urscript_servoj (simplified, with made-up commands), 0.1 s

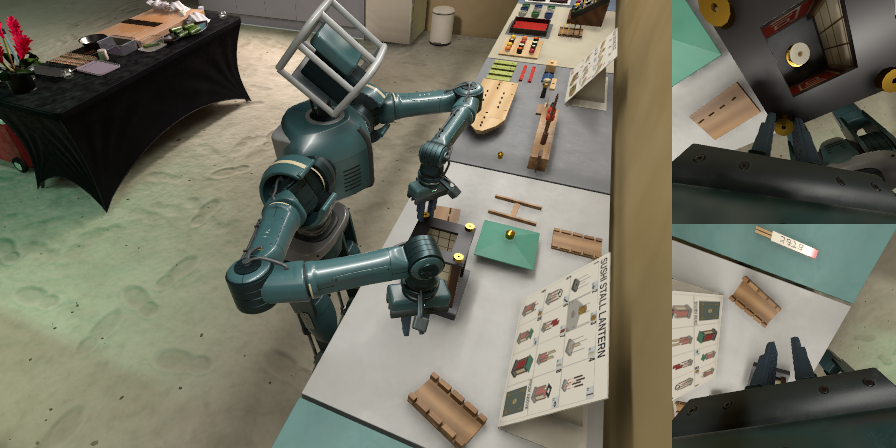R joints 123 75 -112 107 -79 97 -90, 399 -388 320, -1 1 -100, -86 -51 0, 21. L joints 95 29 -95 128 93 -86 58, 305 66 235, -1 1 -100, -65 -76 0, 24. Torso joints 486. Base. Camera 502 -935 1086, -33 67 -66, 91 41 -4
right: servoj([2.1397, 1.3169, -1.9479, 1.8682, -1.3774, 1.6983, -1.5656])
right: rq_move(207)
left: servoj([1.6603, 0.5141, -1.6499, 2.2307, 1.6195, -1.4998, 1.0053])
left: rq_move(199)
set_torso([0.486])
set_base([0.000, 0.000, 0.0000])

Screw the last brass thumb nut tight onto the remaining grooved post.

right: servoj([2.1393, 1.3149, -1.9479, 1.8684, -1.3770, 1.6982, -1.5638])
left: servoj([1.6403, 0.5206, -1.6312, 2.2294, 1.6151, -1.5175, 0.4672])
left: rq_move(254)
set_base([0.000, 0.000, -0.0001])
